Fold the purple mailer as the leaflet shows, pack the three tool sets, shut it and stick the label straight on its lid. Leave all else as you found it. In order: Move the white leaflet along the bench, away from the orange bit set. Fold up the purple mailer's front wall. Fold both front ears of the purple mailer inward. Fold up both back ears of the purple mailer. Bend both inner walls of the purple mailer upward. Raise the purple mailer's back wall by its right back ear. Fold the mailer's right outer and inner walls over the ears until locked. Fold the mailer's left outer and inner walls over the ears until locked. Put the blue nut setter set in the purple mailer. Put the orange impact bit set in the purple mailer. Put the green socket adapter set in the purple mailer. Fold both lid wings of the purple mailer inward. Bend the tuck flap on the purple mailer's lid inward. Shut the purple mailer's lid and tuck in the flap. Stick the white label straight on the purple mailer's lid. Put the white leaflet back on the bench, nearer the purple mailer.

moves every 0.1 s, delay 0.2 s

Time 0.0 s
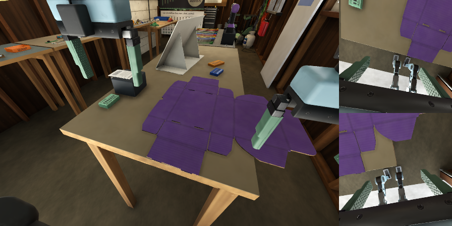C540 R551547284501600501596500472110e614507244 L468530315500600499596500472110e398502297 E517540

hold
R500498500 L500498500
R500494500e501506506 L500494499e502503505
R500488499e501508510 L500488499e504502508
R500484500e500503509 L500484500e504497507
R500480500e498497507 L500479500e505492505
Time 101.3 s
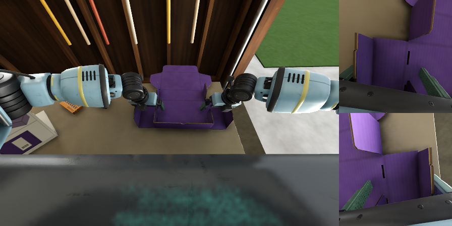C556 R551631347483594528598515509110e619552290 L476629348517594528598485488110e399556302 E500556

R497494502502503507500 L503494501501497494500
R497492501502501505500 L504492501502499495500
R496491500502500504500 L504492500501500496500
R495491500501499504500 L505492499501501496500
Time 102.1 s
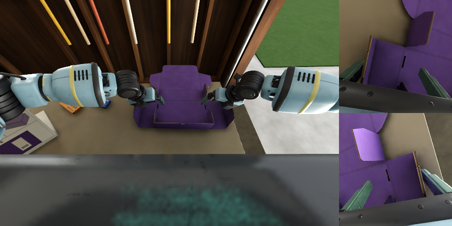C556 R551626349476592532596526497110e622552287 L476625349524592532597474500110e395556300 E500556

R489491500498499501500 L510490500498501499500
R487490501495499499500 L512490500495501502500
R485491501492498498500e484490517 L514491500492502503500
R483491501489497496500 L515492500489503505500
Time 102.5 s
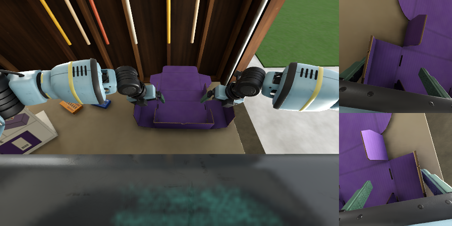C556 R550623349477592531597525497110e621550288 L478621350523593530597475501110e397554301 E500556

R482492500486496495500 L516493500487503506500
R481493499485496493500 L517493500486503508500
R482494499487496492500 L517494500487503509500
R488496499492497495500 L513496499491502506500
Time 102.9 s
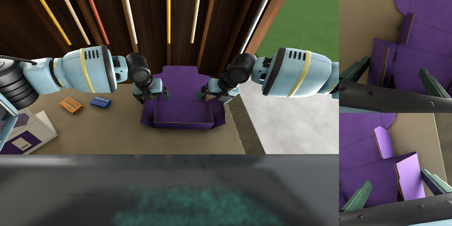C556 R545619349485598515599516497110e612546296 L482618349515598515599485500110e407550306 E500556

R495498499
hold
hold
hold
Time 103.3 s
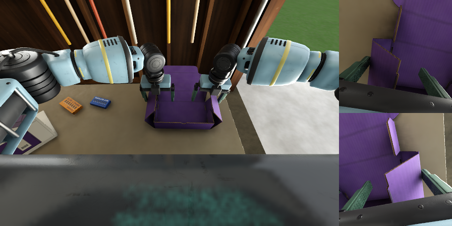C556 R540618348493600502600507499110e603544302 L487616349506600501600494499110e418549310 E500556

R518503495499501500500 L479503496499501499500e480497495
R536504489498501500500 L459504493498501500500
R541496490 L454496494
R534489495 L463489497
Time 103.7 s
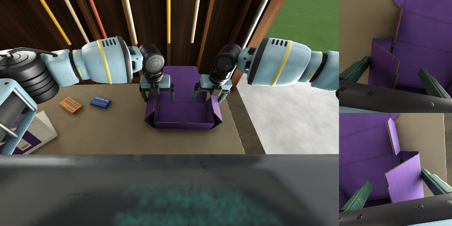C556 R540618348492600502600508499110e605544301 L487616349507600501600493498110e415549309 E500556

R520490500 L479490501
R508497501 L493497501
hold
L500500500
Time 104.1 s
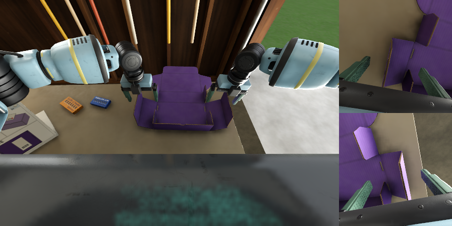C556 R556615345492600500600508498110e615543294 L469614347507600500600493498110e402547305 E500556

hold
L500500500
R499488504500500500460 L503489499500501500480
R496467510500501500460e495483504 L508469496
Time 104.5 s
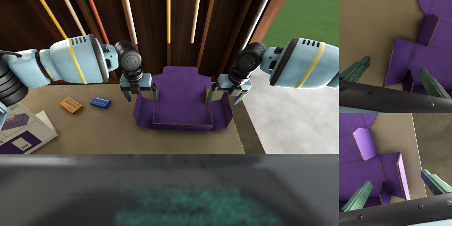C556 R557615345492600500600508498110e615543294 L469614347506600500600494498110e402547305 E500556

R490462522500501499460e483481513 L514463494501509499500
R482479536500500497460e466490525 L520475493503523498500
R476500545499500496460e452501531 L524493493504535498500
R474508550500500495470e444505531 L527501495505541497500
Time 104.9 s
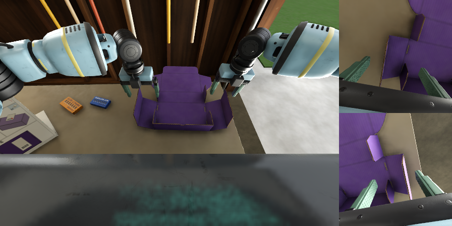C556 R555605351493600501600507497079e612538296 L472604346507600501599493492110e403542305 E500556

R479506539 L530503495505543497500
R490505517500500498500 L530506492505543498500e516505506
L531504492506543497500e516503505
L530504492506543497500e516504504
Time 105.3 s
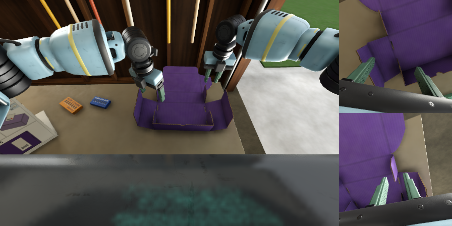C556 R545606368499600499600501497034e592539307 L483602343512599502579491440090e408543307 E500556

L530506493506543497500e518507504
L529506494506543497500e519507504
L523505494504534498500
L511501497502516499500
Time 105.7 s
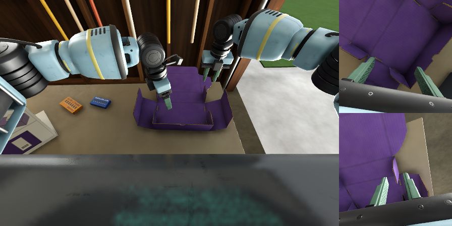C556 R545606370499600500600501497034e590540308 L496604340518598502527496404090e415544309 E500556

R500500500
hold
hold
hold
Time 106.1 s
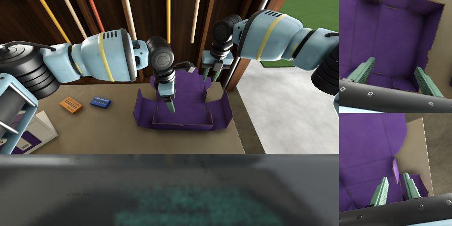C556 R545606370499600500600501497034e590540308 L502605338521598500497500400090e419546310 E500556

R501512501 L500522500
R501526501 L500543500
R500539501 L500554499
R500539501 L500549501e505524498
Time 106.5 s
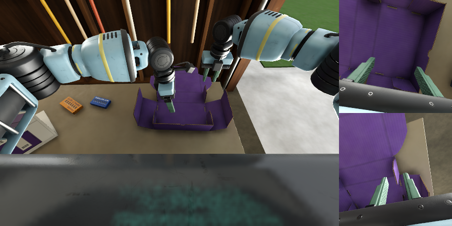C556 R545608370499600500600501497034e589541309 L502608339521598500497500400090e419548310 E500556

R500526500 L500545500e506520498
R501509500 L500536500
L500520499
hold
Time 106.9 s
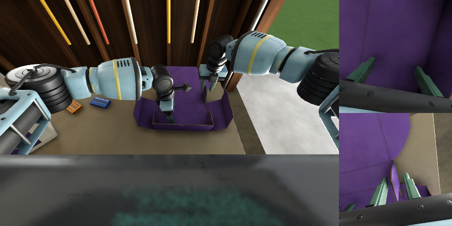C556 R545622369499600499600500497034e588548308 L502630338521598499498500400090e422559309 E500556

hold
hold
hold
hold
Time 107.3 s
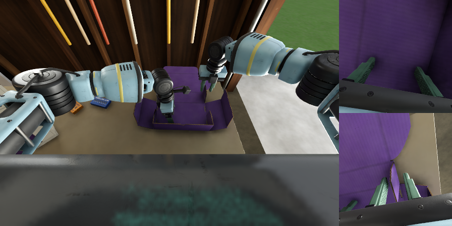C556 R545623370499600499600501497034e588549309 L502632339521598498497499400089e423560309 E500556

hold
R501498502
hold
hold
hold
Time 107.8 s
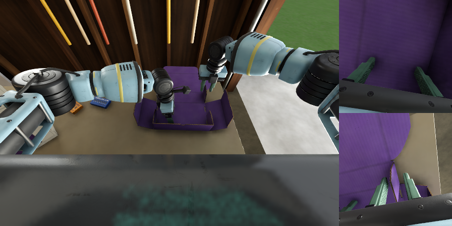C556 R545622370499600500600501497034e588549309 L502632339521598498497499400089e423560309 E500556

R500500502500500500493
hold
R500500501500500500493
R500500501500500500493
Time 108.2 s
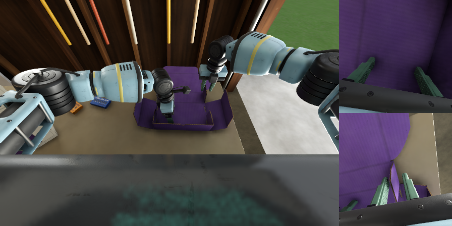C556 R545622370499600500600501497027e588549309 L502632339521598498497499400089e423560309 E500556

R500500502500500500493
R500500502500500500493
R500500501500500500493
R501500501500500500495
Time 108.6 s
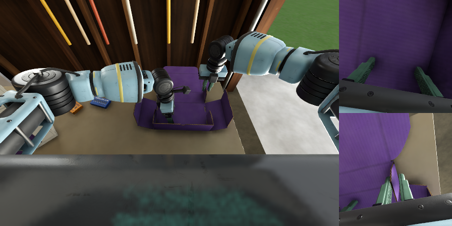C556 R545622370499600500600501497017e588548309 L502632339521598498497499400089e423560309 E500556

R501500501500500500497
R500500501500500500497
hold
hold
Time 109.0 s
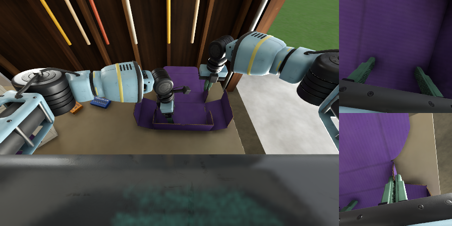C556 R545622370500600500600500497003e588548309 L502632339521598498497499400089e423560309 E500556

R500500502500500501497
R500500500501500501500
R500497493505500500500
R500493485509500499500e526487490
R499493478509500500500e529486488
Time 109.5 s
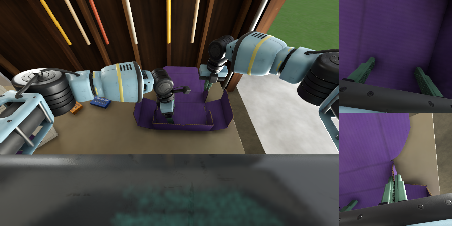C556 R545622370499600501600501497002e589548309 L502632339521598498497499400089e423560309 E500556

R499495475509500500500
R497498473508500500500
R497502472508499500500
R497507472508499501500
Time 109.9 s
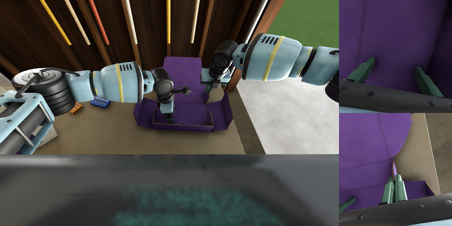C556 R545619364501599516600500497003e600543304 L502632338521598498496499400090e422560309 E500556

R498512473508499501500
R498517474508499501500
R499522476508499500500
R499526479507499500500
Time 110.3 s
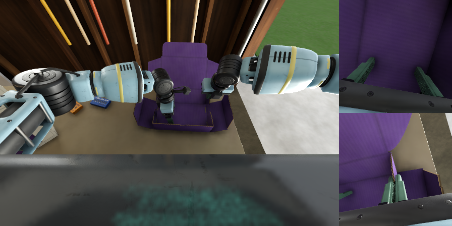C556 R545618354501594535600500496003e608542300 L502632338521598498496499400090e423560309 E500556

R499527483507499501500e505516495
R500522491504499501500
hold
hold
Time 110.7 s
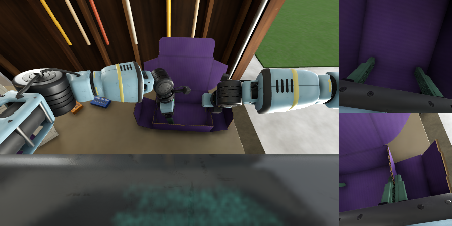C556 R545622346502588548600500497003e612547297 L503632339521598498496499400090e423560310 E500556

hold
L498492502502499503460
L497471501502499505460
R501508502 L498452503502500505465
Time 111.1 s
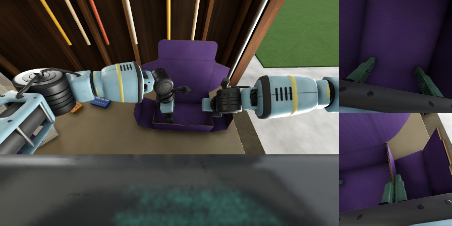C556 R544625344501586551600500498002e612548297 L503632339521598498496499400090e423560310 E500556

R501507500 L497450501502499505500
L495461501502491502500e494473501
L491474503504480499500
L489485504506470495500
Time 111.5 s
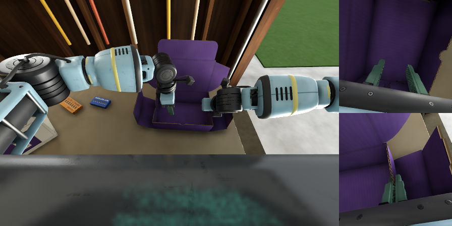C556 R544625344501586551600500498002e612548296 L501618338515599500496500400048e422550311 E500556

L488494504507464491500
L487497505507461490500
L486499505507460490500e480501494
L485499505508460490500
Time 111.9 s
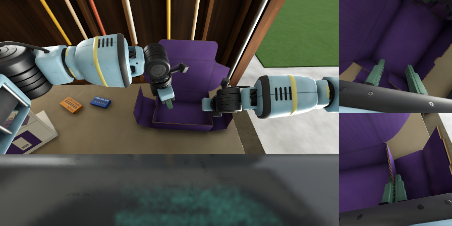C556 R544625344501586551600500498002e612548296 L497607340517598515536508407048e414546309 E500556

L484499504508459490500
L485499504508459490500
L485501504508460491500e498510499
L487509503506467492500e501512499
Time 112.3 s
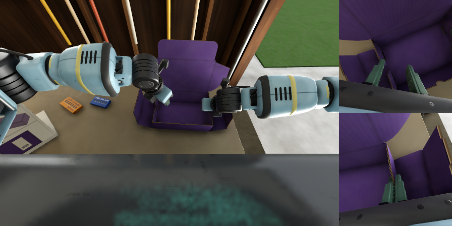C556 R544625344501586551600500498002e612548296 L491606341516593533578509438048e407547307 E500556

L489516502504475494500e501515499
L493513502503486497500e501510499
L497506501501495499500
hold
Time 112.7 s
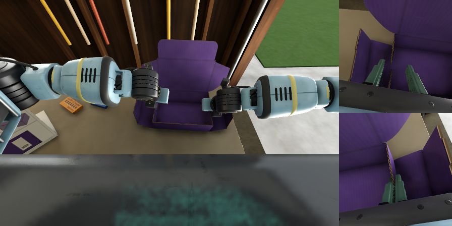C556 R544625344501586551600500498002e612548296 L484609343504587549600501491048e406552306 E500556

hold
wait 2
L500502501
hold
hold
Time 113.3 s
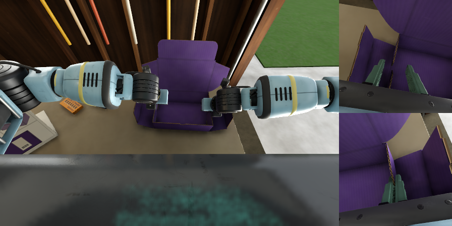C556 R544625344501586551600500498002e612548296 L483610343502587550600500495048e406553306 E500556

hold
L501516502
L501531503500501500500
L500538503
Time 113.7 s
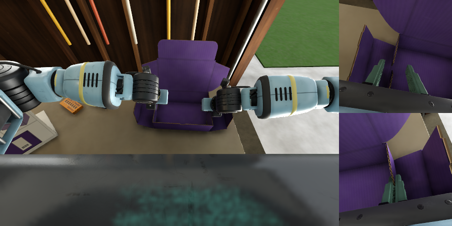C556 R544625344501586551600500498002e612548296 L483610343502587550600500495048e406553306 E500556

L500534503500501500500
L500522501e502509499
L500508501
hold
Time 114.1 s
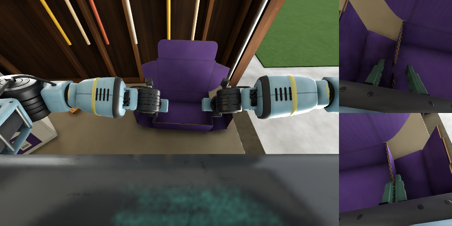C556 R544625344501586551600500498002e612548296 L484626344502587550600500494048e408561305 E500556

hold
L500500501500500500460
L500500501500500500460
L500500500500500500460
L500501500500500500466
